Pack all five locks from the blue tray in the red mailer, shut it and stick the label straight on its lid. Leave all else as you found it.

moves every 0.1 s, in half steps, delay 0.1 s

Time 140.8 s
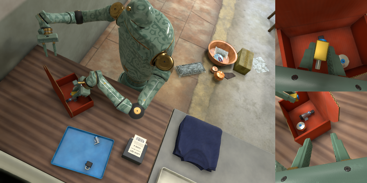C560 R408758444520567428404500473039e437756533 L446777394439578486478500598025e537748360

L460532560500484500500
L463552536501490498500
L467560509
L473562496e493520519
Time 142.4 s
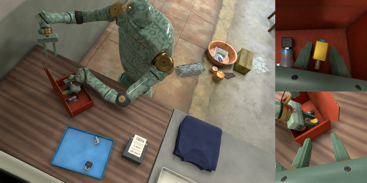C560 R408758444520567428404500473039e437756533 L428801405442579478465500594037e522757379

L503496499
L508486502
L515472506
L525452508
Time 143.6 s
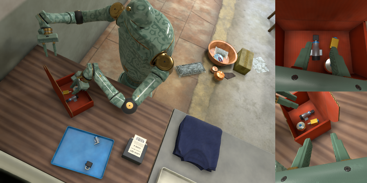C560 R408758444520567428404500473039e437756533 L445777394445580476459499591037e531747364

L541498399502486497503
L541498399504484498500
L541498399502484497500
L540496400503482495500
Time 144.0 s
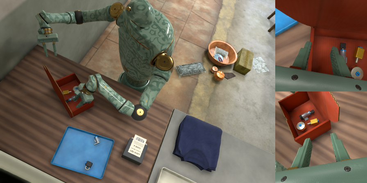C560 R408758444520567428404500473039e437756533 L454777373449582473450498587040e545746355

L540496400503478495507
L539496398503476495500
L539496398503476495505
L536494398503474495500
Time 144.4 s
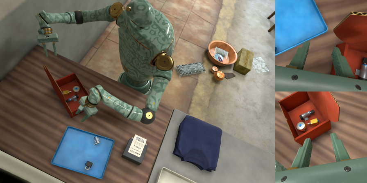C560 R408758444520567428404500473039e437756533 L462776351457584468438498578047e555743350

L536494398503472495507
L538494399503470495500
L539494398503470495506
L538494399503470495500
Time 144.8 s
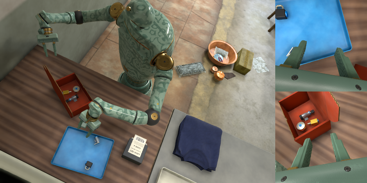C560 R408758444520567428404500473039e437756533 L470775330467587463423498564059e559740348

L538496399503470495505
L537502401503470495500
L533510404503472495500
L523530425502480497500
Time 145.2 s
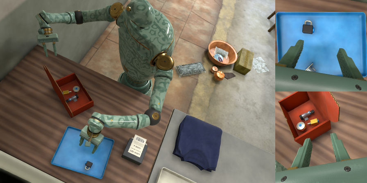C560 R408758444520567428404500473039e437756533 L478775308479589460411499545070e559738347

L510548450501488498500
L503548474
L497536489497500501503
L497518498
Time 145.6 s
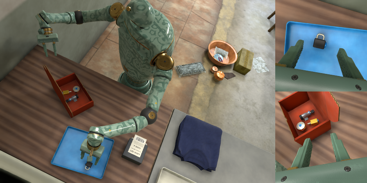C560 R408758444520567428404500473039e437756533 L481783296485590460407500536070e555740349

L500506500
L502498501500500500500
hold
hold
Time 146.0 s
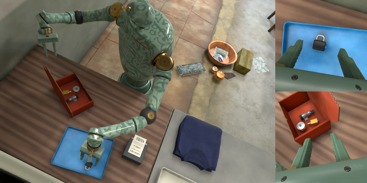C560 R408758444520567428404500473039e437756533 L481785295484590459407500536073e554741349

hold
L498510499500498500500
L498524496500494500500e490502506
L497538494500492500500e484506507
L498544492500492500500
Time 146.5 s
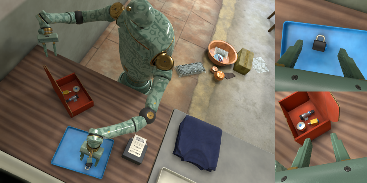C560 R408758444520567428404500473039e437756533 L480788295485590459406500534073e553741350

L499548490500492500500
L498542492499494502500
L500534493
L499524495
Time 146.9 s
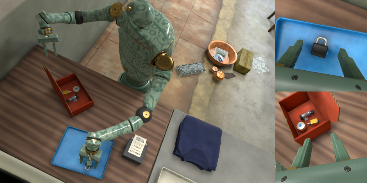C560 R408758444520567428404500473039e437756533 L479797292487590458404500529073e549744352

L499512497
hold
hold
L502498501500500500460
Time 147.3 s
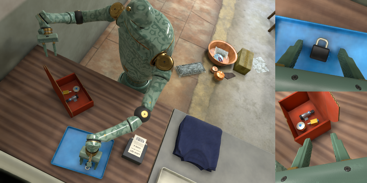C560 R408758444520567428404500473039e437756533 L479801292487590458404500529073e548745353

L500498500500500500460
L500498500500500500460
L502498501500500500490
L502498501500500500490
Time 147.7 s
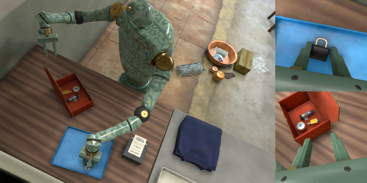C560 R408758444520567428404500473039e437756533 L479801292487590458404500529038e547745353

L502498501500500500490
hold
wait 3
L501484503
L501466505
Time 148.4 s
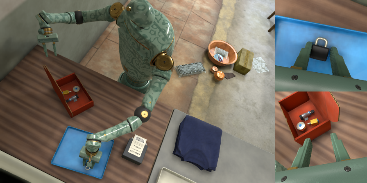C560 R408758444520567428404500473039e437756533 L479801292487590458404500529037e548745353

L502440513
L500426523501504498500
L496426551502512497500
L490438577505518496500
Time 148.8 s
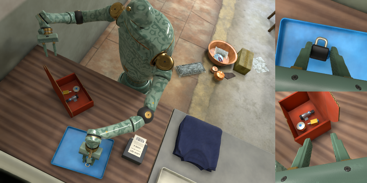C560 R408758444520567428404500473039e437756533 L479788296487590459405500531037e551742351

L485458598506524494500e519486491
L480478606508528493500
L479488611508532493500
L480490613508532493500
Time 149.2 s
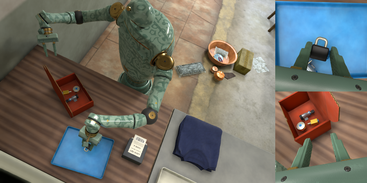C560 R408758444520567428404500473039e437756533 L476781316483592465412502548037e556739349

L481490612507530492500
L480490613508530493500
L479492615510532492500
L480492613510532492500
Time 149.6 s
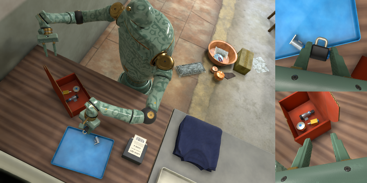C560 R408758444520567428404500473039e437756533 L472779340481594473425504566037e554740349

L478494612508530493500
L477496614508530493500
L478496612510528492500
L478498612510528492500
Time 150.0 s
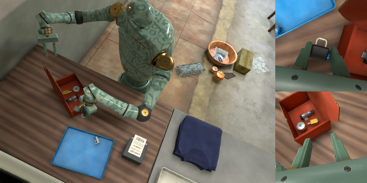C560 R408758444520567428404500473039e437756533 L467778363481597483442503581037e547739352

L477500611510526492500
L477504607508526491500
L478520594507522492500
L483540573507518495500
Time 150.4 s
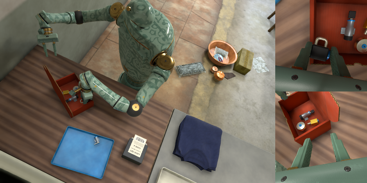C560 R408758444520567428404500473039e437756533 L462779386485599491459502591037e535738358

L489556547
L493562519503504499500e497550521
L495566504
L498564499
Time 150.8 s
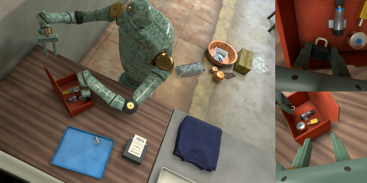C560 R408758444520567428404500473039e437756533 L459791394487599496465500594037e530745364

L498552499
L498536499
L500516500
hold
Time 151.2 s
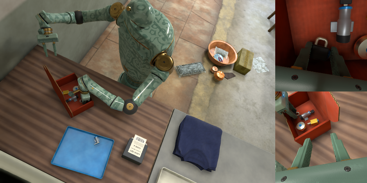C560 R408758444520567428404500473039e437756533 L458802394487599495465500594037e531753366

hold
L500500500500500500512
hold
hold
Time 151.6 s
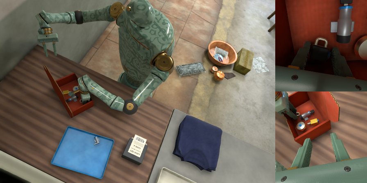C560 R408758444520567428404500473039e437756533 L458802394487599495465500594049e531753366

hold
L503490499
L504476500
L504456500
L505436503
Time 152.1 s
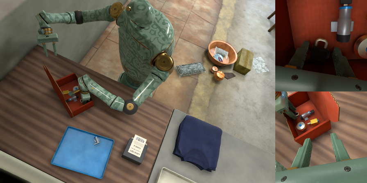C560 R408758444520567428404500473039e437756533 L459800394487599495465500594049e531752366

L508420498497498501500
L512416488497492501500
L515430474495482504500
L520456458493472505500
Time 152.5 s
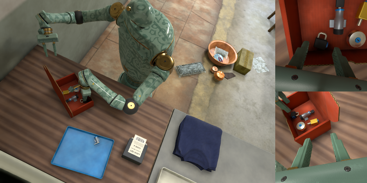C560 R408758444520567428404500473039e437756533 L460786394486599494464501593049e531742362

L523478449490468506500
L524490447487466506500e528488479
L525494445487466506500
L526496448490466506500
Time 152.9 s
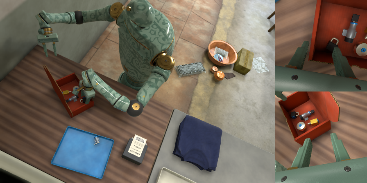C560 R408758444520567428404500473039e437756533 L465778383484597483443505582049e536736357

L527496446489466507500
L525496445489466507500
L527494446489466507503
L527494446487466506500
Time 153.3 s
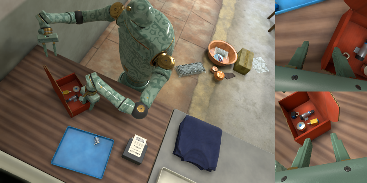C560 R408758444520567428404500473039e437756533 L470777372485595472424507565049e542733353

L526496448487466506500
L524494447489466507500
L527494446489466507500
L529494447489466507500
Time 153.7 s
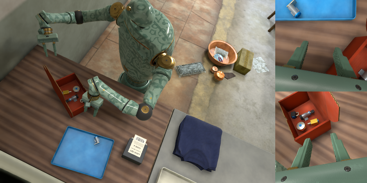C560 R408758444520567428404500473039e437756533 L475777362488592462411507545052e547730350

L529494447487466506500
L526494448488466505500
L526500448490466506500
L527506446489466507500e517506494
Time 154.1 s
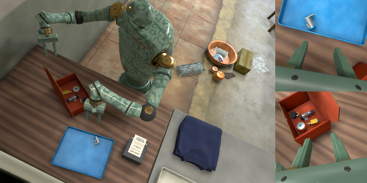C560 R408758444520567428404500473039e437756533 L481775349495587451402505518052e551728348

L527520446489470507500
L521538452491478504500
L515546462495486501500
L508540479497494501500
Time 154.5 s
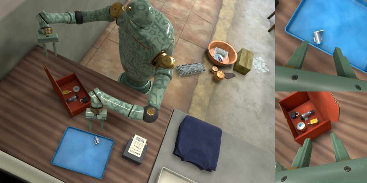C560 R408758444520567428404500473039e437756533 L486780337503583445400501496052e554730348

L505524491499498502500
L501510498
hold
hold
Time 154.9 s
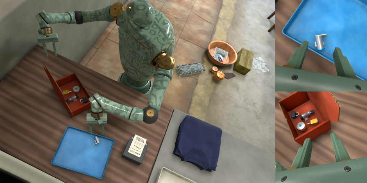C560 R408758444520567428404500473039e437756533 L487786334504583444400500492052e555734348

hold
L502508497504502500500
L502520492507502500500
L501534487509502501500
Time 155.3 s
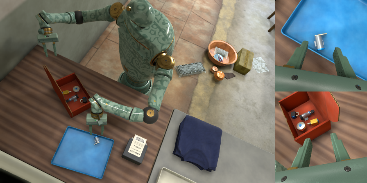C560 R408758444520567428404500473039e437756533 L487787334504583445400500493052e555734348

L500544484511502502500
L502544485511502502500
L502540485509502501500
L502534489
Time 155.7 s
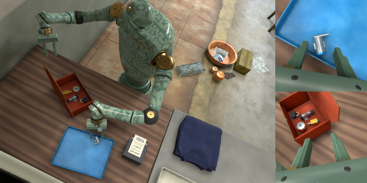C560 R408758444520567428404500473039e437756533 L487796330503588452400500494052e557738348

L501524494
L501512498
hold
hold
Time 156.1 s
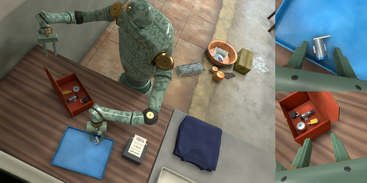C560 R408758444520567428404500473039e437756533 L487801329503588453400500495052e557741349

L500498500500500500460
L500498500500500500460
L502498501500500500460
L502500501500500500480
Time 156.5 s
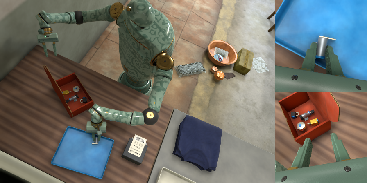C560 R408758444520567428404500473039e437756533 L487801329503588453400500495018e557741349

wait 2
L500484500
L499466502
L496440507500502500500
L489424519502506501500
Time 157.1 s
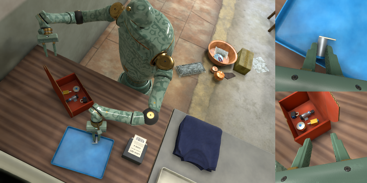C560 R408758444520567428404500473039e437756533 L487798329503588453400500495018e557739348

L475428543503512499500
L460440569503520499500
L448460585503524499500
L443472594505526499500
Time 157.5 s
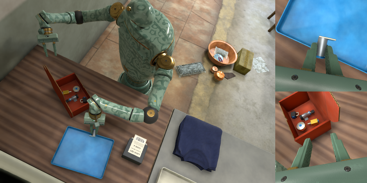C560 R408758444520567428404500473039e437756533 L482783338498589454400500504018e554733348

L444484597505526499500
L444488597507524500500
L444490597507522500500
L442492596507520500500
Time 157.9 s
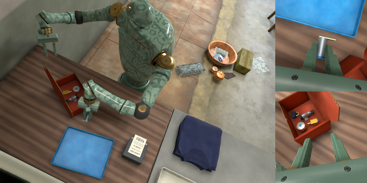C560 R408758444520567428404500473039e437756533 L470779358491591459403501523018e541731353

L440496595508518498500
L442502591508518498500
L447520578507516500500
L456540555507512500500
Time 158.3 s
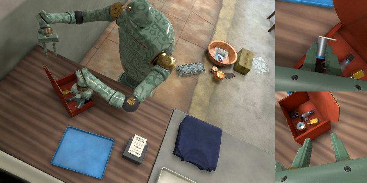C560 R408758444520567428404500473039e437756533 L457779378488593465407501536018e527731362

L470558527
L484564500
L494566487
L496564484
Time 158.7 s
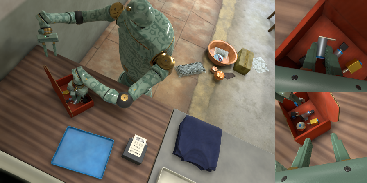C560 R408758444520567428404500473039e437756533 L450790385487594469409501541018e522738369

L497552485
L497536489
L500518496
L503510499500502500500
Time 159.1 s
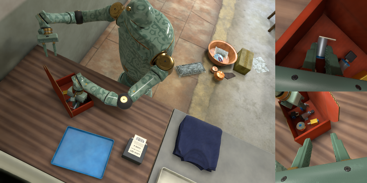C560 R408758444520567428404500473039e437756533 L449800382486594469409500541018e523744370

L503508499
hold
L502506497503498499512
R499498497
